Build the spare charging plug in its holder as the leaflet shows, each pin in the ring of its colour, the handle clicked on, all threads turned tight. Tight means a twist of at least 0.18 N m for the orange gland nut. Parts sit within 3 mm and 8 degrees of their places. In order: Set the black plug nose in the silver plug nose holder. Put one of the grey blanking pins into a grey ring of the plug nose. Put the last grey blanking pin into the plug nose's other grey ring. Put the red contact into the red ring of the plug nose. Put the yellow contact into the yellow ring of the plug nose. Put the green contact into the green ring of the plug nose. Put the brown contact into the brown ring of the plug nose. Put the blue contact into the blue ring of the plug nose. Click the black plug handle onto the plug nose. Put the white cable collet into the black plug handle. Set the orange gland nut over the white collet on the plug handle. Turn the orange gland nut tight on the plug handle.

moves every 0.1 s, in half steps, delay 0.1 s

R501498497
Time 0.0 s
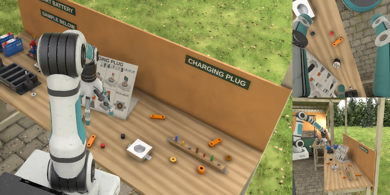C541 R455727486500600500406500534158t500410647i585472647m553573647r447573647l415472647e457609401

Ri502499499l498499499
Ri510497495l490497495
Ri519494490l481494490
Ri518494489l482494489
Ri517495487l483495487
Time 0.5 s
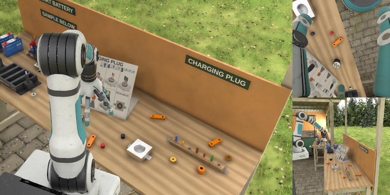C541 R455727486500600500406500534158t500410647i603466638m553573647r447573647l397466638e457609401

hold
Ri509497492l491497492
hold
Ri504498496l496498496
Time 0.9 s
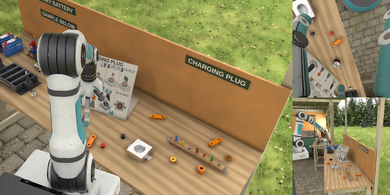C541 R455727486500600500406500534158t500410647i610464632m553573647r447573647l390464632e457609401

R499506503t500504500m498497500r502497500
R495516513500498500500t500507500m496494500r504494500
R486532530500490500500t500510500m494492500r506492500
R479548543500480500500t500510500m494492500r506492500
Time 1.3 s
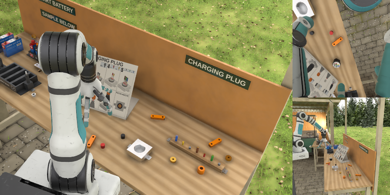C541 R454731490500600500405500531148t500418647i612463629m548566647r452566647l388463629e456610406

R474556552500470500500t500508500m494492500r506492500
R475556554503466501500t500506500m494492500r506492500
R474554552503464501500t500505500m494491500r506491500
R473554550501464502500t500506500m494491500r506491500
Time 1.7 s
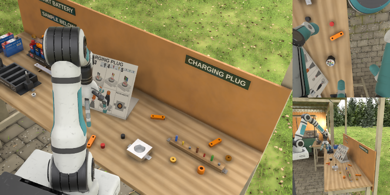C541 R448743502500600500400500507125t500427647i612463629m541556647r459556647l388463629e454616423

R473556550501464502500t500507500m494491500r506491500
R474556552503464501500t500508500m493491500r507491500
R473554550502464499500t500508500m493491500r507491500
R475554549502464499500t500508500m493491500r507491500
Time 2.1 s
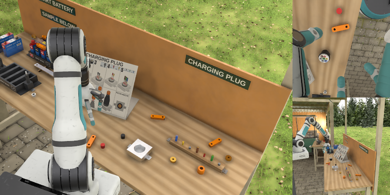C541 R442756514500600499402500479100t500437647i612463629m533545647r467545647l388463629e451626438

R476554551503464501500t500508500m497495500r503495500
R474554552503464501500t500508500m497496500r503496500
R473556550500464500500t500508500m497496500r503496500
R473556550500464500500
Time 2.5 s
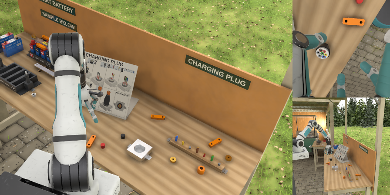C541 R436767524500600500410500457085t500446647i612463629m529540647r471540647l388463629e448634447

R474554552503464501500t500505500
R474554552503464501500t500502499m499498499r501498499
R475552549503468501500t500506499i498501502m497496499r503496499l502501502
R476550547503474501500t500503500i501500500m500501500r500501500l499500500
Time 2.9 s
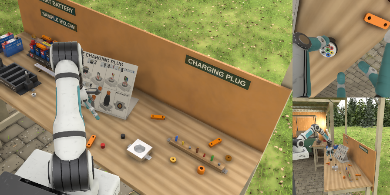C541 R430779536500600499425500434076t500451647i612463629m527536647r473536647l388463629e444649458

R480540536503482501500
R487528525m501502500r499502500
R493512514500498500500
hold
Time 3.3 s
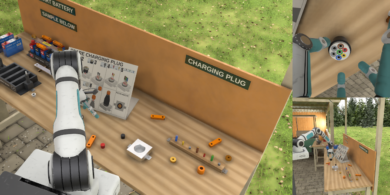C541 R426788544500600499433500426075t500454647i612463630m527537647r473537647l388463630e442662464

hold
R501498497
hold
R501498497
R502496495
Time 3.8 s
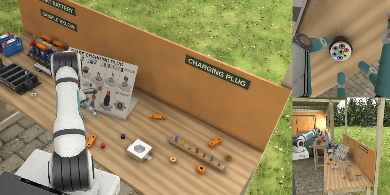C541 R426788544500600500433500426075t500454647i612463630m527537646r473537646l388463630e442663464

hold
hold
hold
R500514500
R500532500
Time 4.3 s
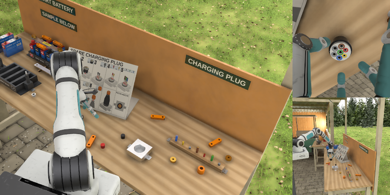C541 R426788544500600500433500426075t500454647i612463630m527537646r473537646l388463630e442663465

R500538500502500499500
R501530497
R500524496
R501516497
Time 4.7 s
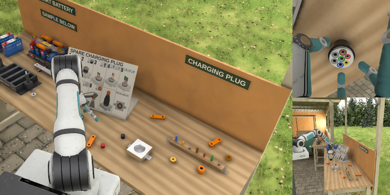C541 R426796544500600500433500426075t500454647i612463630m527537646r473537646l388463630e441668466

R501508497
hold
hold
hold
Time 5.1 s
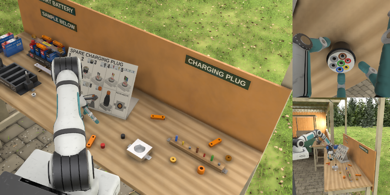C541 R426798544500600500433500426075t500454647i612463630m527537646r473537646l388463630e441669467

hold
hold
R501496497
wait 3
Rt500504500m498497500r502497500
Rt500505500m497496500r503496500
Rt500505500
Rt500505500m497496500r503496500
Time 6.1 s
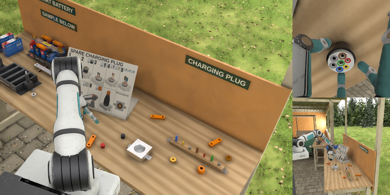C541 R426797544500600500433500426068t500458647i612463630m525534646r475534646l388463630e441669466

Rt500505500m497496500r503496500
Rt500505500m498496500r502496500
Rt500505500m498496500r502496500
Rt500505500m497496500r503496500
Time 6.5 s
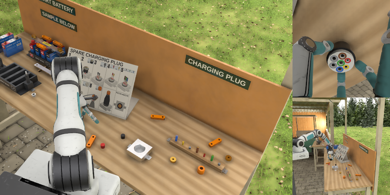C541 R426797544500600500433500426058t500464647i612463630m522530646r478530646l388463630e441669466

Rt500505500m497496500r503496500
Rt500503498m499499499r501498499
Rt500509496i499501501m496494497r504494497l501501501
Rt500515493i496502504m492490495r508489495l504502504
R502488499t500517493i493502506m491488495r509488495l507502506
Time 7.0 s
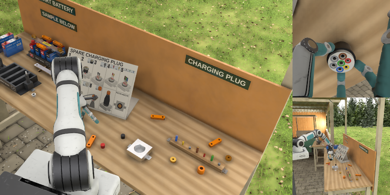C541 R426797544500600500433500426053t500467646i611464631m521528646r479528646l389464631e441669466

R501472497i493502506l507502506
R511458491501508502500i494502505m492488495r508488495l507502505
R527450482500524500500i495502504
R542454476500540500500l503501502
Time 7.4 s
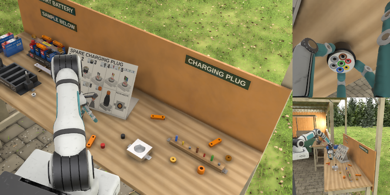C541 R428792543500600501429500429051t500468646i603467638m520528646r480528646l399467639e443662464

R545464473500554500500
R545476473500564500500
R545482473500566500500
R545484473498564501500
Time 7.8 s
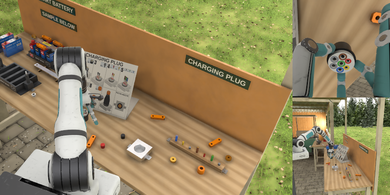C541 R437785538500600501407500464051t500468646i601468639m520528646r480528646l403469642e448654461

R545486473500564500500
R545490473500566500500
R545490473500566500500
R547492472500564500500
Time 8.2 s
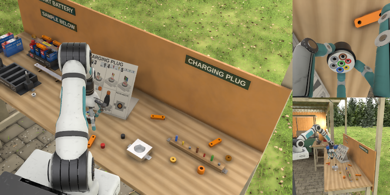C541 R447783532500600501401500513051t500468646i601468640m520528646r480528646l403469642e452648458

R546494470500564500500
R545496473500564500500
R545496473500564500500
R547498472498566501500
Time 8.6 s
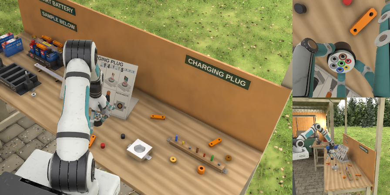C541 R456782527500600501418500557051t500468646i601468640m520528646r480528646l403469642e457645456

R547500472500566500500
R545502473499564498500
R544502471499564498500
R545502473500566500500
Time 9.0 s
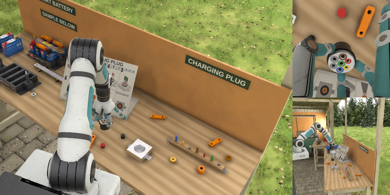C541 R466783521501600500455500589051t500468646i601468640m520528646r480528646l403469642e462643454

R547502472500566500500
R547502472500564500500
R545504473500564500500
R545504473500564500500
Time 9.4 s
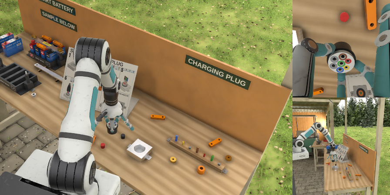C541 R476784516500600500502500600051t500468646i601468640m520528646r480528646l403469642e467641453

R545502473500566500500
R545502473500566500500
R547502472500564500500
R547500472502564499500
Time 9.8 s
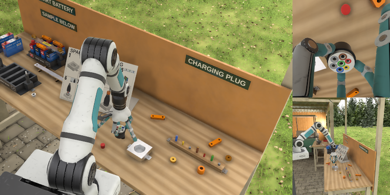C541 R486785510500600499550501587051t500468646i601468640m520528646r480528646l403469642e473640451

R545500473502566499500
R545500473500566500500
R547500472500564500500
R550502469499562498500
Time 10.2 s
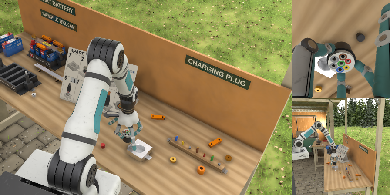C541 R495786505500600500585500553051t500468646i601468640m520528646r480528646l403469642e478639448

R553502467499556498500t500515494i499500501m493487495r508487494l497499498
R552500470500542500500
R542500476500522500500
R524500484500508500500
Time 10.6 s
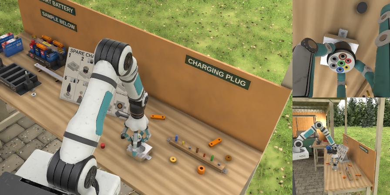C541 R506786499500600500598500519051t500468646i599468640m520527646r480528646l402468641e484639446

R510498492500502500500
hold
R499498498
hold
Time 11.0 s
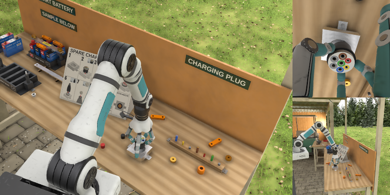C541 R508786497500600500599500517051t500467646i599468640m521527646r480528646l402468641e485639446

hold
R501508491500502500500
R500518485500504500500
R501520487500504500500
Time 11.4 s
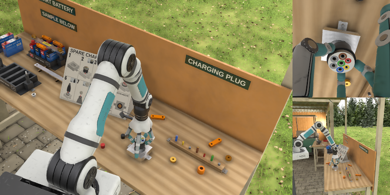C541 R508788496500600499599500516051t500467646i599468640m521527646r480528646l402468641e485640446

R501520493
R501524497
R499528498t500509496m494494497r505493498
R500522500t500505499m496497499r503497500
